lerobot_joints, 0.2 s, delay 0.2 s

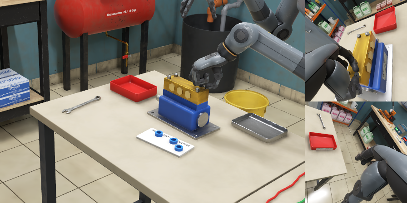R joints 10 10 -17 135 -1 -106 22, 480 -175 263, 0 0 -100, 100 0 0, 96, tips 17 -13 122, 29 106 123, 6 107 125, -18 107 121. L joints -8 33 -12 129 20 -75 21, 478 258 143, -1 -1 -100, -99 13 1, 1, tips 16 -33 107, 25 -57 109, 6 -44 67, -13 -40 59. Torso joints 737. Base. Camera 634 1745 787, 0 -90 -43, -100 -3 5
{"right_j1.pos": 9.7, "right_j2.pos": 9.6, "right_j3.pos": -17.5, "right_j4.pos": 135.1, "right_j5.pos": -1.4, "right_j6.pos": -106.4, "right_j7.pos": 21.9, "right_grip.pos": 100, "right_thumb_x.pos": 16.9, "right_thumb_y.pos": -12.7, "right_thumb_z.pos": 121.9, "right_index_x.pos": 29.1, "right_index_y.pos": 106.0, "right_index_z.pos": 123.5, "right_middle_x.pos": 5.6, "right_middle_y.pos": 107.0, "right_middle_z.pos": 124.6, "right_ring_x.pos": -18.0, "right_ring_y.pos": 106.8, "right_ring_z.pos": 121.1, "left_j1.pos": -8.1, "left_j2.pos": 33.4, "left_j3.pos": -11.8, "left_j4.pos": 129.5, "left_j5.pos": 20.4, "left_j6.pos": -75.2, "left_j7.pos": 20.5, "left_grip.pos": 1, "left_thumb_x.pos": 15.7, "left_thumb_y.pos": -32.9, "left_thumb_z.pos": 107.5, "left_index_x.pos": 24.9, "left_index_y.pos": -57.4, "left_index_z.pos": 109.0, "left_middle_x.pos": 5.6, "left_middle_y.pos": -43.9, "left_middle_z.pos": 66.8, "left_ring_x.pos": -13.3, "left_ring_y.pos": -40.4, "left_ring_z.pos": 58.8, "t1.pos": 737.2, "forward.pos": 0.0, "left.pos": 0.0, "turn_left.pos": 0.0}

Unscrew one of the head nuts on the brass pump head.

{"right_j1.pos": 9.7, "right_j2.pos": 9.6, "right_j3.pos": -17.6, "right_j4.pos": 135.1, "right_j5.pos": -1.6, "right_j6.pos": -106.5, "right_j7.pos": 21.9, "right_grip.pos": 100, "right_thumb_x.pos": 16.8, "right_thumb_y.pos": -12.7, "right_thumb_z.pos": 121.9, "right_index_x.pos": 29.1, "right_index_y.pos": 105.9, "right_index_z.pos": 123.5, "right_middle_x.pos": 5.6, "right_middle_y.pos": 107.0, "right_middle_z.pos": 124.6, "right_ring_x.pos": -18.0, "right_ring_y.pos": 106.8, "right_ring_z.pos": 121.1, "left_j1.pos": -6.9, "left_j2.pos": 24.4, "left_j3.pos": -17.4, "left_j4.pos": 127.9, "left_j5.pos": -3.0, "left_j6.pos": -85.2, "left_j7.pos": 43.4, "left_grip.pos": 5, "left_thumb_x.pos": 15.4, "left_thumb_y.pos": -30.2, "left_thumb_z.pos": 107.3, "left_index_x.pos": 24.9, "left_index_y.pos": -60.1, "left_index_z.pos": 109.1, "left_middle_x.pos": 5.6, "left_middle_y.pos": -43.9, "left_middle_z.pos": 69.2, "left_ring_x.pos": -13.3, "left_ring_y.pos": -40.5, "left_ring_z.pos": 61.0, "t1.pos": 737.2, "forward.pos": -0.1, "left.pos": 0.0, "turn_left.pos": 0.0}
